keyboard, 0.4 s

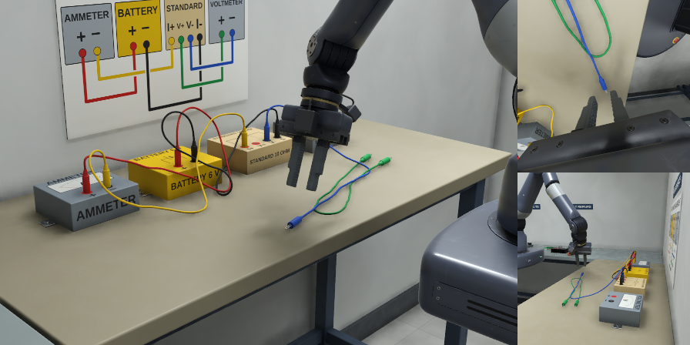R 75 401 1105, -22 91 -36, 85 0 -53, 26. Camera 472, 0 33 94, 100 -1 0

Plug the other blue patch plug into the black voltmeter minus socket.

> a8 f37 s14
